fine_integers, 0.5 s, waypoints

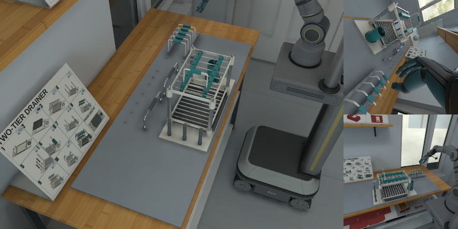R 574 11 252, 39 1 -92, -1 100 0, 22, tips 12 22 104, 20 56 105, 5 56 105. Base. Camera 159 1435 1141, 25 -63 -74, -93 -36 0
57393,1116,25156,-99,27423,90,2167,1240,2202,10416,2004,5633,10512,533,5625,10517,0,0,0

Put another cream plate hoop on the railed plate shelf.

64526,-5237,17306,-68,27375,43,2152,1253,2190,10415,2002,5640,10510,531,5632,10514,1,-21,0
